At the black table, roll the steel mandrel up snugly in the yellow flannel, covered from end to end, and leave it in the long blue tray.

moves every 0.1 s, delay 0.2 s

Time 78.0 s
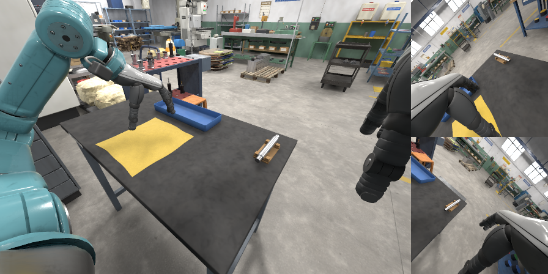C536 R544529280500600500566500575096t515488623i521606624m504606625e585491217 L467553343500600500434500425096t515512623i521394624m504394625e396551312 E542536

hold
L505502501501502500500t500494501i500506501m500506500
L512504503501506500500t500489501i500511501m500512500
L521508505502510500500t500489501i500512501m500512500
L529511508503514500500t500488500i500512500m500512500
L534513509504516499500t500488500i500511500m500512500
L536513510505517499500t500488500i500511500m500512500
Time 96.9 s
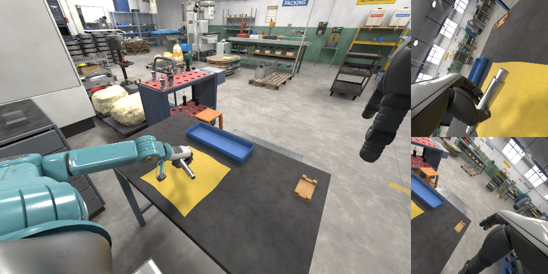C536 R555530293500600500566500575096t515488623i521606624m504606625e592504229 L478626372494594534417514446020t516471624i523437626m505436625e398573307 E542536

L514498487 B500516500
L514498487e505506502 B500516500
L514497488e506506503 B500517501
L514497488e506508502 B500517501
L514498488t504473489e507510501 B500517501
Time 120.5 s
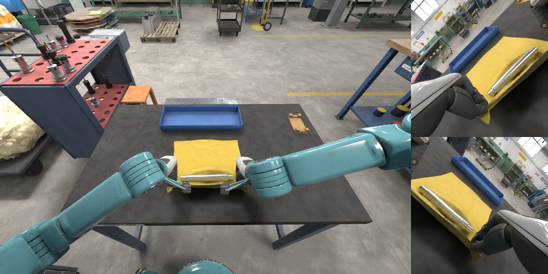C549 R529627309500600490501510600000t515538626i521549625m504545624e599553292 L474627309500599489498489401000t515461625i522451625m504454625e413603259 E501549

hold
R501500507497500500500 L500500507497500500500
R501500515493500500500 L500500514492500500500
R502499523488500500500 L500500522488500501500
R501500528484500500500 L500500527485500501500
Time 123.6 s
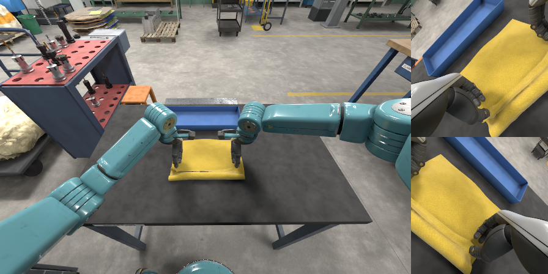C549 R530631333500589454501546589017t516531624i521562625m504563625e589552297 L474631333500589454499454411017t515469624i521437626m504438625e427594280 E501549

R508482512515498500500t500493501i500508501m500507500 L504486503516500499500
R516480513515495501500t500488500i500513500m500513500 L507489495516500496500e485509486
R525479513515493502500t500483500i500516500m500514500 L511494486515501493500
R532479513514491502500t500486500i500513500m500513500 L515497479515501491500
R536478513513490502500i500508500 L517498475515501490500
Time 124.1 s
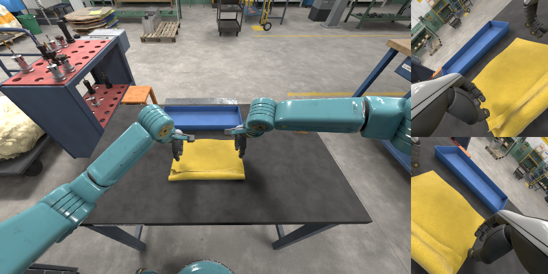C549 R536622340500598478495522597039t515520625i521574625m504574625e598546293 L477625334505598479497479402016t515469624i521438626m504438625e422597274 E501549

R537478514513490502500e534488475 L517499473514502490500
R535479514513490502500 L516500474514502491500
R533481512513490501500 L516500474514501491500
R529485510511492501500 L517500474514501490500
R521488508508494501500 L517500474515501490500
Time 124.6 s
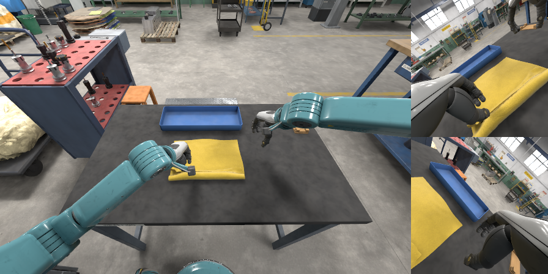C549 R554611348499600502477498597056t515511625i521582626m504582625e615542280 L486625321521598505493507400016t515469624i521438626m504438625e416605257 E501549

R512493505504497501500 L516501474515502490500
R505497502502499500500 L516501475515502490500e494507463
L516500476514501491500e497506464
L516500476513501491500e500505464
L513500480511501492500
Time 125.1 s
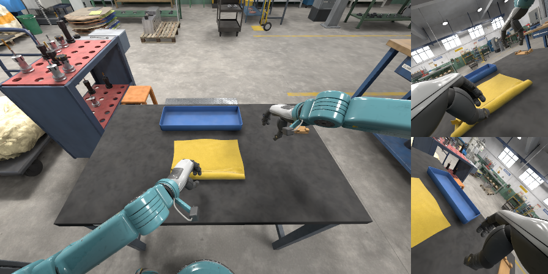C549 R560608351498599510471490595056t515511625i521582626m504582625e620541275 L495624309538588529494534406016t515469624i521438626m504438625e413610238 E501549

L509501486509501495500
L506501492505501497500
hold
hold
hold
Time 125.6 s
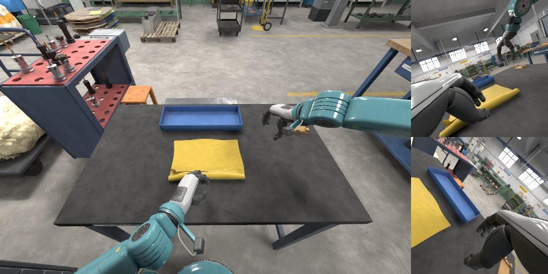C549 R560608351498599510472490595056t515511625i521582626m504582625e620541275 L500624303546580539496546411016t515469624i521438626m504438625e414611227 E501549

Lt501500500i500499500
Lt517495500i501484502m500493502
Lt540476490i503456497m499467505
Lt549458475i504436484m500436496
Lt535445460i504439473m500425481
Lt506446457i503461476m501440471
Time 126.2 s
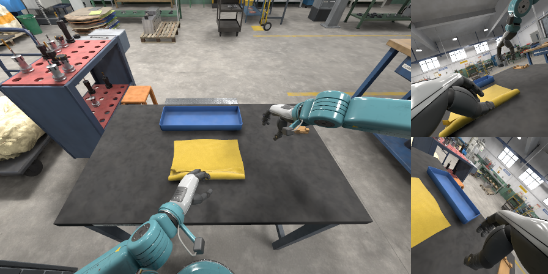C549 R560608351498599510472490595056t515511625i521582626m504582625e620541275 L500624303546580539496546411033t552451618i524399624m503407631e414611227 E501549

Lt489462469i501481485
Lt488482485i501492492
Lt491495498i500496496
L501502499t496499500i500498497
L504511498
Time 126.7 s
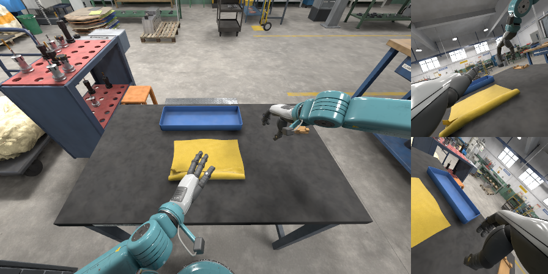C549 R560608351498599510472490595056t515511625i521582626m504582625e620541275 L500624303546580539496546411029t557397574i527358598m504347602e414611227 E501549

L508521496
L513533494e514504487
L516540493501499500500e518505486
L514538493
L510531496500500500500
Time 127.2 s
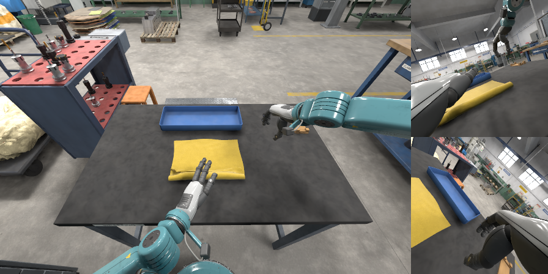C549 R560608351498599510472490595056t515511625i521582626m504582625e620541275 L505637301546580540497546411030t555396574i527357597m504347602e419612222 E501549

L505525499
L502520504
L501512513
L500506521
L499503525
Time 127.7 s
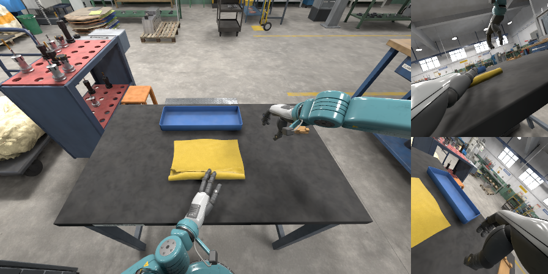C549 R560608351498599510472490595056t515511625i521582626m504582625e620541276 L508649302546580540497546411030t555396574i527357597m505346601e425614221 E501549

L500503525
L500501525e502501522
L500501524e502500523
L499501524
L500500524
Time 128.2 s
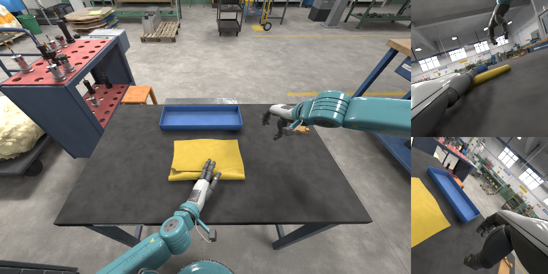C549 R560608351498599510472490595056t515511625i521582626m504582625e620541275 L508650315545580540497546411030t555396574i527357597m505347602e426614231 E501549

L500499525
L500499524
L500497521
L500492516
L500483506
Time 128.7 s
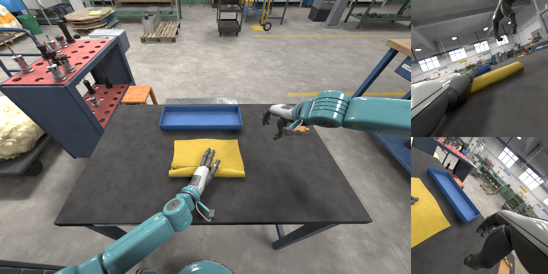C549 R560608351498599510472490595056t515511625i521582626m504582625e620541276 L508649327545580540497546411030t555396574i527357597m505347602e428614241 E501549

L500478493
L500483477e489500489
R500500500 L500492466e490501479
L500497468
L500499476
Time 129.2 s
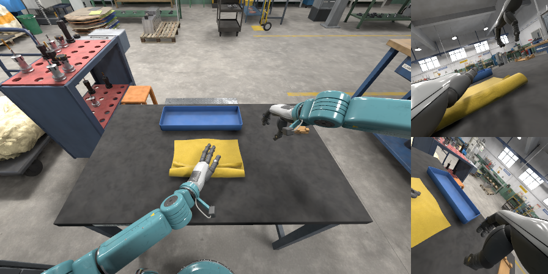C549 R560608351498599510472490595056t515511625i521582626m504582625e620541275 L508641321545580540497546411030t555396574i527357597m505347602e424613239 E501549

L500500488
hold
L500500500
hold
hold
L500501494
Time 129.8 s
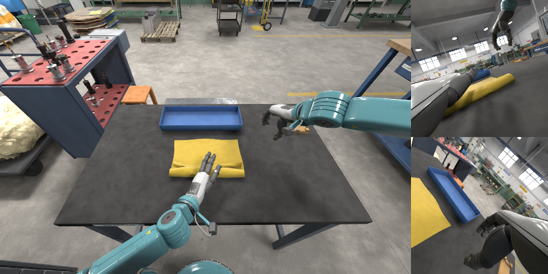C549 R560608351498599510472490595056t515511625i521582626m504582625e620541276 L508641314546580540497546411030t555396574i527357597m505347602e423613234 E501549

L500503484
L500506475
L501509470e498500477
L501512476499500500500e499499481
L500516488e502500489
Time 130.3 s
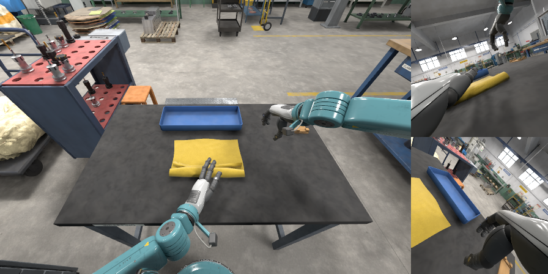C549 R560608351498599510472490595056t515511625i521582626m504582625e620541276 L508643305545580540497546411030t555396574i527357597m505347602e423614226 E501549

L500515503
L500510515
L500505522
L500504525m499502503
L501503525
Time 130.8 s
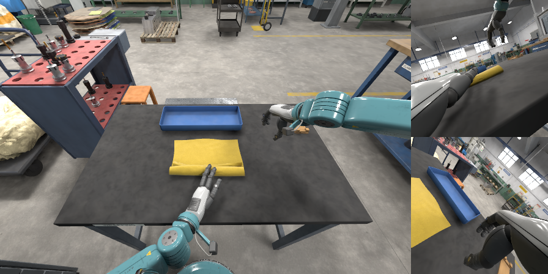C549 R560608351498599510472490595056t515511625i521582626m504582625e620541276 L508649307545580539497546411030t555396574i527357597m505346601e425614227 E501549

L501503525
L500502524m498503503
L500502524e502498522
L500502525m498503503e502498523
L500501525e504497522
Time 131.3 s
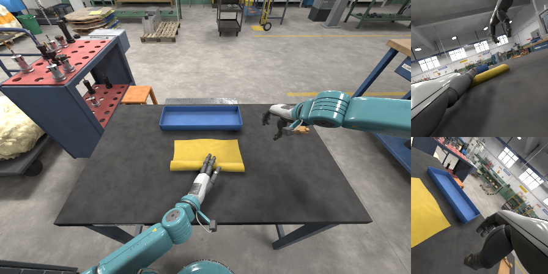C549 R560608351498599510472490595056t515511625i521582626m504582625e620541276 L508650320545580540496546411030t555396574i527357597m505347602e427614237 E501549

L500501525m499502503e505497520
L501501524e506497519
L501497521500500500500m499501501e503497518
L500490515
L500483505m500499499
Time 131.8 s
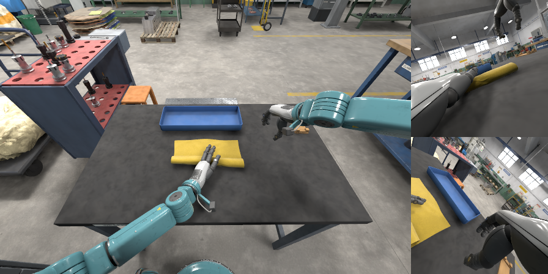C549 R560608351498599510472490595056t515511625i521582626m504582625e620541276 L508649333545580539496546411029t555396574i527357597m504348604e429612247 E501549

L500478494m501498498
L500482480
L500490466
L499496463
L499499470e493502480
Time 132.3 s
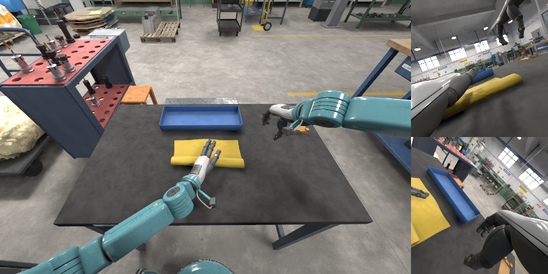C549 R560608351498599510472490595056t515511625i521582626m504582625e620541275 L508641327545580539496546411030t555396574i527357597m504347602e425612245 E501549

L500500483e495500490
L500500493e498500496
hold
hold
L500501499
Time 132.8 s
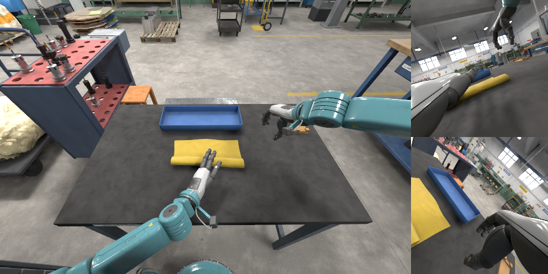C549 R560608351498599510472490595056t515511625i521582626m504582625e620541276 L508641318545580539496546411030t555396574i527357597m504347602e423613239 E501549

L500506493
L500512487
L500516489
L500518497
L501514508
L501509518
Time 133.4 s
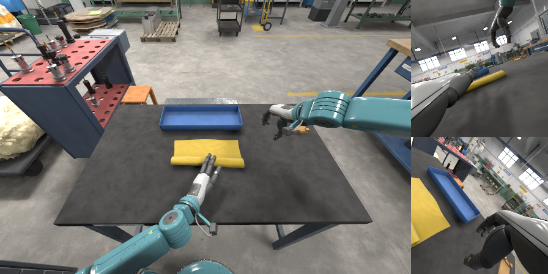C549 R560608351498599510472490595056t515511625i521582626m504582625e620541276 L508646314545580539496546411030t555396574i527357597m504347602e425614234 E501549

L501506524
L501504525
L500503525m498503504e503497523
L501503525m498504504
L501503525
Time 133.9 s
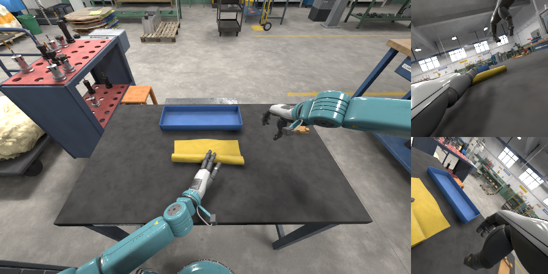C549 R560608351498599510472490595056t515511625i521582626m504582625e620541276 L509649324545580540496547412031t555396574i527357597m506345599e428613242 E501549

L501502524m498504504
L501500524
L501497522m499502503
L500487513
L500477501m500500501
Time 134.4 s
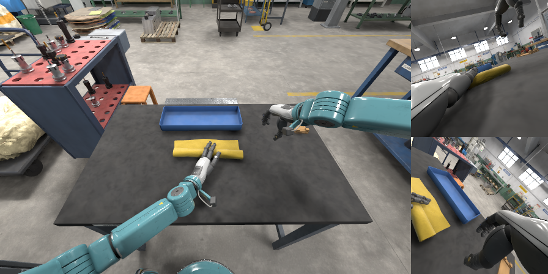C549 R560608351498599510472490595056t515511625i521582626m504582625e620541276 L509650337545580540496546411029t555396574i527357597m504348603e431611251 E501549

L499479484m501498498e486498498
L499486472
L499493471
L499497476
L500500487
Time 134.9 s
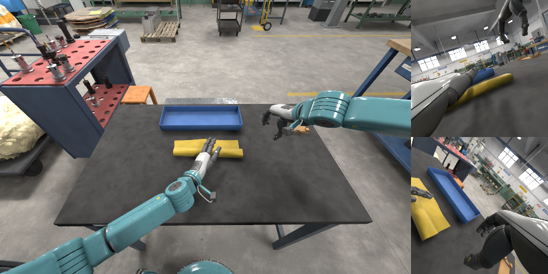C549 R560608351498599510472490595056t515511625i521582626m504582625e620541275 L509641331545580539496546411030t555396574i527357597m504347603e425611249 E501549

hold
L500500500
hold
hold
L499508496500501500500
L498516493
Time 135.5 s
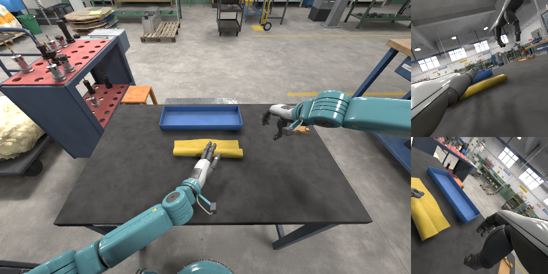C549 R560608351498599510472490595056t515511625i521582626m504582625e620541276 L509641327545580539496546411030t555396574i527357597m504347602e425612246 E501549

L499519497
L500517505499500499500
L501512516
L500506523500500500500
L500505526
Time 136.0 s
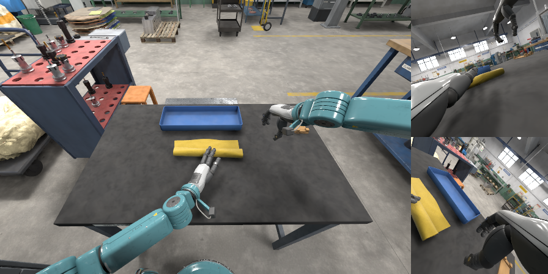C549 R560608351498599510472490595056t515511625i521582626m504582625e620541276 L508648327546580539496545411031t555396574i527357597m505345600e427613245 E501549

L501504526m498503503e507495522
L501503526m498503504e507494522
L501503526m498504504e507494521
L501502526m498503504e509493520
L501502526m497504504e509493520
